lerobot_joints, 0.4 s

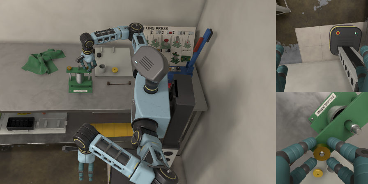R joints 60 84 -58 116 88 -93 70, 400 -377 195, 0 -1 -100, 77 -64 0, 16, tips 19 -16 131, 19 16 131, -19 15 131, -19 -16 131. L joints 27 121 1 124 -49 98 -61, 303 342 391, 0 0 -100, -1 -100 0, 112, tips 19 66 131, 19 -66 131, -19 -66 131, -19 66 131. Torso joints 721. Base. Camera 203 808 1450, -7 -63 -78, -99 -1 10
{"right_j1.pos": 60.2, "right_j2.pos": 84.1, "right_j3.pos": -58.1, "right_j4.pos": 115.6, "right_j5.pos": 88.0, "right_j6.pos": -93.4, "right_j7.pos": 70.3, "right_grip.pos": 14, "right_thumb_x.pos": 18.7, "right_thumb_y.pos": -16.0, "right_thumb_z.pos": 131.4, "right_index_x.pos": 18.6, "right_index_y.pos": 15.7, "right_index_z.pos": 131.2, "right_middle_x.pos": -18.6, "right_middle_y.pos": 15.4, "right_middle_z.pos": 131.2, "right_ring_x.pos": -18.6, "right_ring_y.pos": -16.2, "right_ring_z.pos": 130.9, "left_j1.pos": 27.0, "left_j2.pos": 121.2, "left_j3.pos": 1.3, "left_j4.pos": 123.8, "left_j5.pos": -49.1, "left_j6.pos": 97.6, "left_j7.pos": -61.0, "left_grip.pos": 100, "left_thumb_x.pos": 18.6, "left_thumb_y.pos": 66.1, "left_thumb_z.pos": 131.1, "left_index_x.pos": 18.6, "left_index_y.pos": -66.0, "left_index_z.pos": 131.1, "left_middle_x.pos": -18.6, "left_middle_y.pos": -66.0, "left_middle_z.pos": 131.1, "left_ring_x.pos": -18.6, "left_ring_y.pos": 66.1, "left_ring_z.pos": 131.0, "t1.pos": 721.0, "forward.pos": 0.0, "left.pos": 0.0, "turn_left.pos": 0.0}

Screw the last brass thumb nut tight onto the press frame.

{"right_j1.pos": 58.7, "right_j2.pos": 84.4, "right_j3.pos": -56.6, "right_j4.pos": 115.8, "right_j5.pos": 88.0, "right_j6.pos": -93.1, "right_j7.pos": 7.5, "right_grip.pos": 14, "right_thumb_x.pos": 18.8, "right_thumb_y.pos": -16.0, "right_thumb_z.pos": 131.4, "right_index_x.pos": 18.6, "right_index_y.pos": 15.8, "right_index_z.pos": 131.9, "right_middle_x.pos": -18.6, "right_middle_y.pos": 15.3, "right_middle_z.pos": 131.2, "right_ring_x.pos": -18.6, "right_ring_y.pos": -15.9, "right_ring_z.pos": 130.8, "left_j1.pos": 27.0, "left_j2.pos": 121.2, "left_j3.pos": 1.3, "left_j4.pos": 123.8, "left_j5.pos": -49.1, "left_j6.pos": 97.6, "left_j7.pos": -61.0, "left_grip.pos": 100, "left_thumb_x.pos": 18.6, "left_thumb_y.pos": 66.1, "left_thumb_z.pos": 131.1, "left_index_x.pos": 18.6, "left_index_y.pos": -66.0, "left_index_z.pos": 131.1, "left_middle_x.pos": -18.6, "left_middle_y.pos": -66.0, "left_middle_z.pos": 131.1, "left_ring_x.pos": -18.6, "left_ring_y.pos": 66.1, "left_ring_z.pos": 131.0, "t1.pos": 721.0, "forward.pos": 0.0, "left.pos": 0.1, "turn_left.pos": 0.0}
